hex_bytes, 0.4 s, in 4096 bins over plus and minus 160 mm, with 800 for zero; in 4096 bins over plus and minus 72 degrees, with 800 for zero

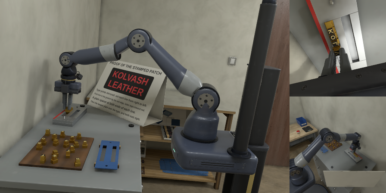R -327 373 1174, -1 100 0, 100 1 -7, 11. Base. Camera 1379, 3 23 97, 99 -11 0

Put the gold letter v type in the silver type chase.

80E8038A8800800800EF6800800800
